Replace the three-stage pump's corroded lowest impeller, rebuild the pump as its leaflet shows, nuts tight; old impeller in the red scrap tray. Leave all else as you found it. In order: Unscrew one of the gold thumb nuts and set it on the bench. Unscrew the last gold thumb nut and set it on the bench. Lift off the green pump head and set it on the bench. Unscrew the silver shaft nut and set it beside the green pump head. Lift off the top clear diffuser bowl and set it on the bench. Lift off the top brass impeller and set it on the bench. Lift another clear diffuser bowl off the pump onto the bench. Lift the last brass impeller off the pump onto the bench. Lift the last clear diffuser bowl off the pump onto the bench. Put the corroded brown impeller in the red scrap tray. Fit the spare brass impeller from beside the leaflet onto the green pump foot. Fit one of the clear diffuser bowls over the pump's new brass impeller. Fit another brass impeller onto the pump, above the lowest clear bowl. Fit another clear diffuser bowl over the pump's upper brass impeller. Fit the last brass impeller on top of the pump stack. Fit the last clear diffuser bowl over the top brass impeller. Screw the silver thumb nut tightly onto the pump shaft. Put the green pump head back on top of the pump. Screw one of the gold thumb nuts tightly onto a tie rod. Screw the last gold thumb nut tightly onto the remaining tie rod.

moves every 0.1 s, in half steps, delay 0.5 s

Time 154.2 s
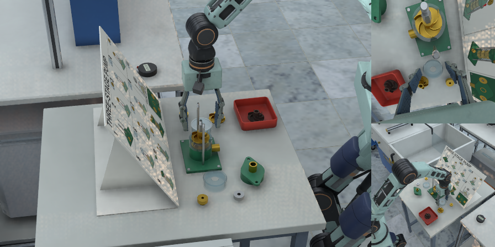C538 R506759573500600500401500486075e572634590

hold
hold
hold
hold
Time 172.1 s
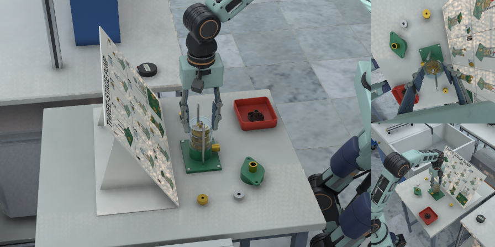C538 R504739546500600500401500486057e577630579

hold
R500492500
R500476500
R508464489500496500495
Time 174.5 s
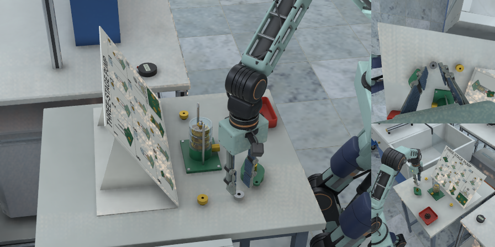C538 R527753508500600500414500448036e576635563

R500520500
R500526500
R500526500
R500520500
R500512500
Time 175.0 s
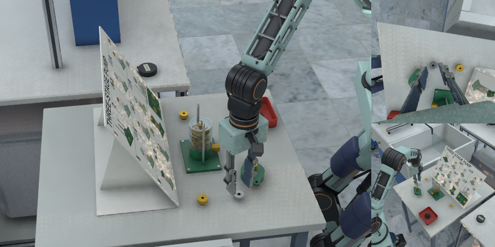C538 R527754509500600500414500448036e576635563

hold
R500502500
R500500500500500500478
R500500500
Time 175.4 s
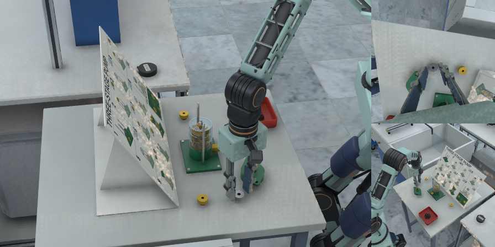C538 R526759508500600500414500448036e574637562

hold
hold
hold
hold
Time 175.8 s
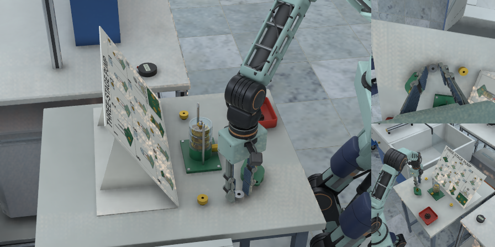C538 R526760508500600500414500448033e574638562

hold
hold
R500480500500496500500
R500456500500488500500
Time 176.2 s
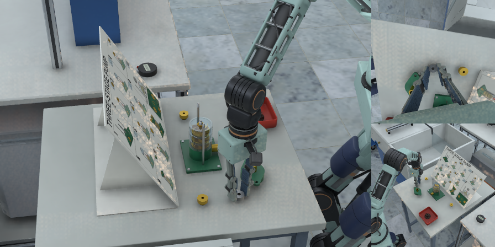C538 R526760508500600500414500448024e573638562

R497426504500476500500
R494406510499464498500
R487394518499456498500
R482394529500454500500
R472406545502454499500
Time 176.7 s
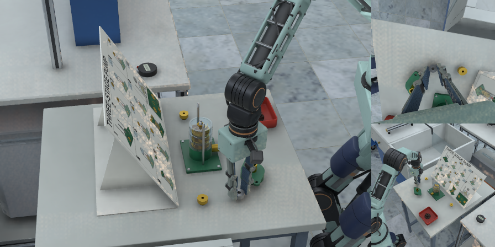C538 R526755508500600500417500445024e575636563

R463422562502456499500
R454452578501456497500
R447474589500454500500
R444498593500456500500
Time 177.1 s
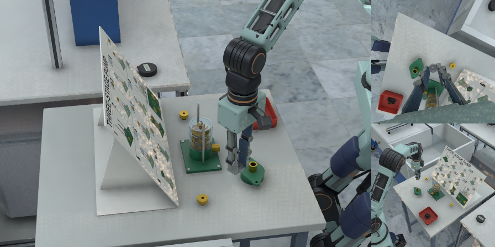C538 R524733512499600499437499422024e581629571

R448510591500458500500
R455524575500462500500
R468532554500470500500
R483530528501482502500
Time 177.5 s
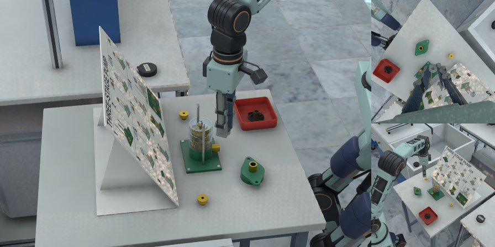C538 R515721529500600500468500405024e582627581

R494524510501490502500
R498512501
R500504500
hold
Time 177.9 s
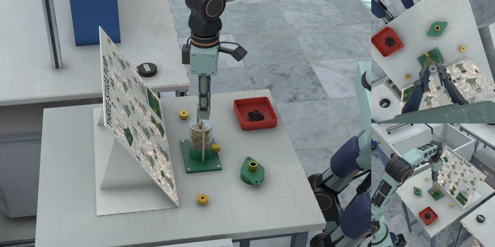C538 R505726545501600499495499400024e577630589

hold
R500508500
R500516500
R500518500
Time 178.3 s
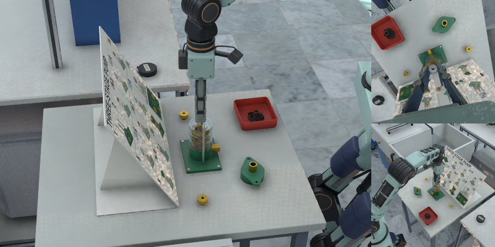C538 R504729547500600500499500400024e576631590

R500512500500506500500
R500506500502538499500
R501502502502574499500
R501500502500598500500
R501502502502606499500
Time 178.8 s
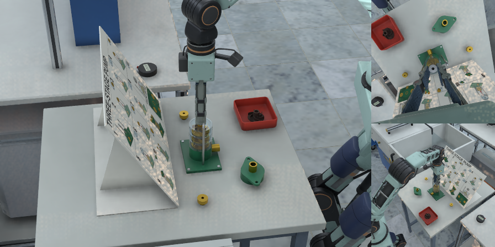C538 R504732547500600500499500400024e575632590

R501502502502608499500
R501502502503610501500
R501502502502608499500
R500502500502608499500
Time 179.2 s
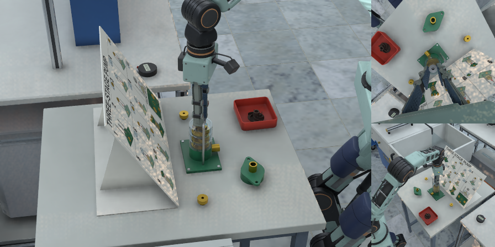C538 R504732547500600499452499412024e576631587

R500502500502608499500
R500502500502610499500
R500502500502610499500
R500502500502610499500
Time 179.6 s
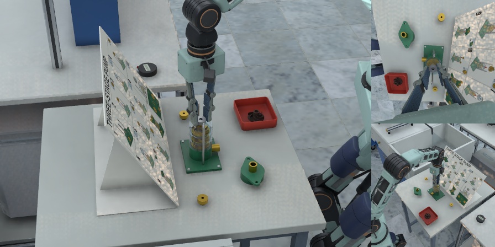C538 R504732547500600499403500476024e578629582

R500502500502608499500
R500502500502608499500
R500502500500608500500
R500502500500610500500
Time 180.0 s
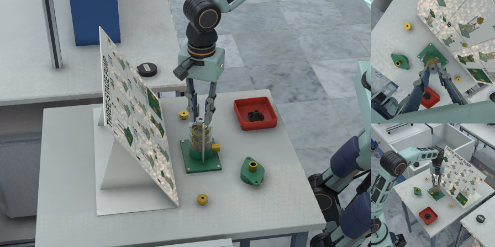C538 R505732547500600500416500555024e580628576

R500502500502610499500
R500502500502608499500
R500502500502610499500
R498502501502608499500
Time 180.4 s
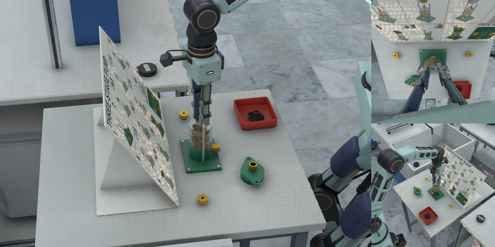C538 R505732546500600500483500599024e582628572

R498502501502608499500
R498502501502608499500
R498502501502610499500e507508467
R498502501503608498500
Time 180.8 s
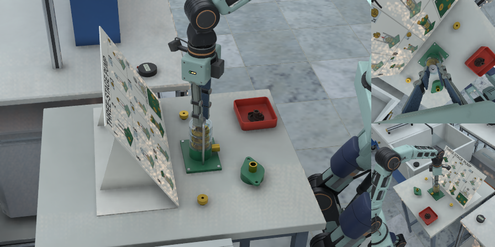C538 R505732546500600499562501579024e583628567

R498502501503600498500
R498502501502586499510
R498502501502550499506
R500502500502516499500
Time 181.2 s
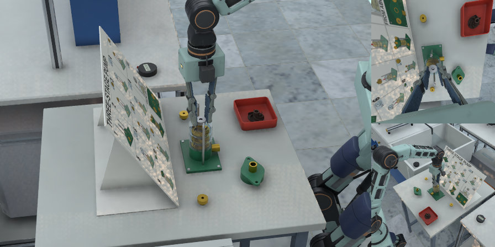C538 R504732546500600499600501509024e585629561

R500500500500502500500
R500498500500494500500
R500500500500460500500
R499500498500424500500
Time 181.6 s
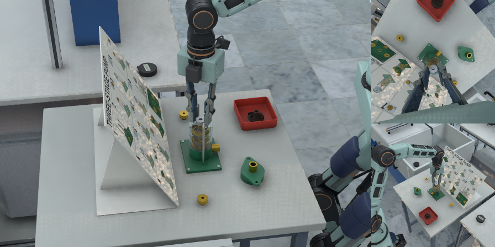C538 R504733546500600500587500450033e585630557

R500500500498402501500
R500500500497394499500
R500498500499392498500
R500498500500392500500
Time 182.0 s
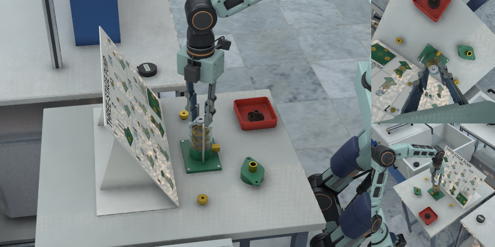C538 R504733546500600500592500460030e585630557

R502500499498392501500
R501500502498392501500
R500500500500390500500
R500500500500390500500
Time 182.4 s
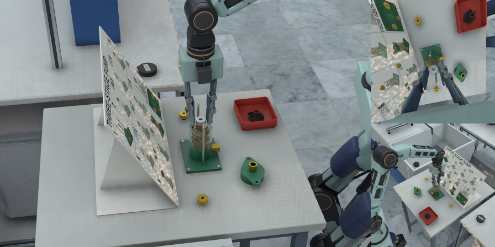C538 R504733546500600500593500536030e584629563

R500500500499390498500
R501500502499392498500
R500500500500392500500
R500500500500392500500
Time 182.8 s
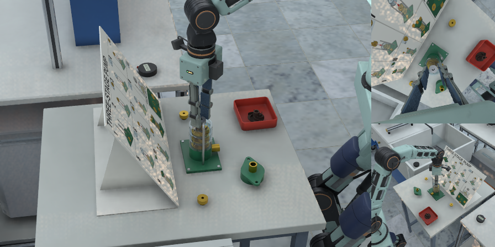C538 R504733546500600500537500593030e583628568

R500500500500392500500
R500500500499392498500
R500500500499392498500
R500500500498392501500
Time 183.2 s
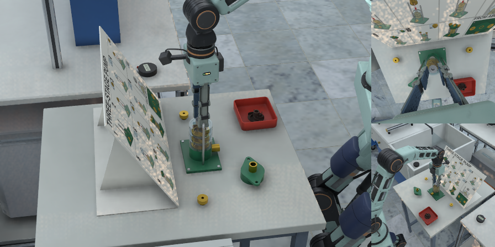C538 R504733546500600500456500590030e581628573

R500500500498390501500
R500500500500390500500
R500500500500392500500
R500500500499392498500
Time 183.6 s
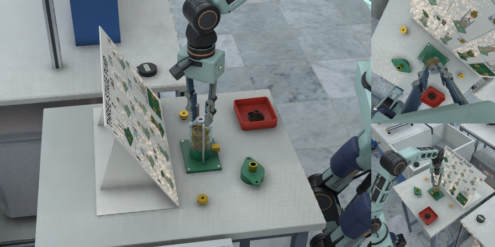C538 R504733546500600500404500529030e579629578

R501500502499390498500
R500500500500394500500
R500500500500402500500
R500500500500414500484
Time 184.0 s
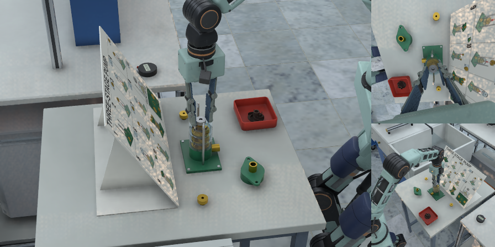C538 R504733546500600500414500449030e578630583

R498500501500448500500
hold
hold
hold
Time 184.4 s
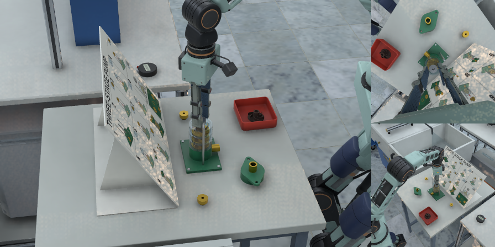C538 R505732546500600500477500403030e576631588

hold
hold
hold
R501500502500538500500
